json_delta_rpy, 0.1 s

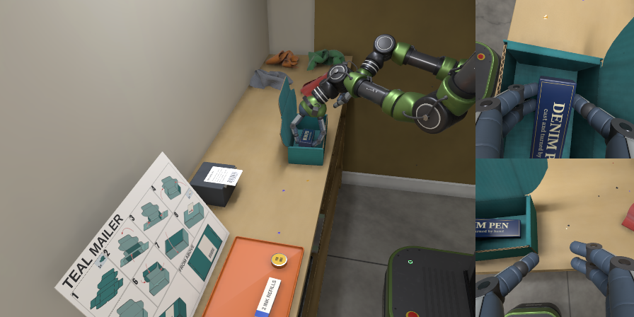R 496 -220 966, 64 0 -77, 3 -100 3, 39, tips 0 -29 145, 12 27 146, -12 28 147. L 577 -6 917, 13 39 -91, 98 8 18, 38, tips 0 28 145, 12 -27 146, -12 -28 146. Base. Camera 388 1133 1674, 30 -76 -58, -95 -30 -10

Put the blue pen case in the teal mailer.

{"left": {"position": {"x": 0.4, "y": -0.1, "z": -0.8}, "grip": 0.19, "thumb": {"thumb_x": 0.0, "thumb_y": 10.2, "thumb_z": 4.1}, "index": {"index_x": 0.0, "index_y": -8.7, "index_z": 3.7}, "middle": {"middle_x": 0.0, "middle_y": -8.8, "middle_z": 3.1}}}
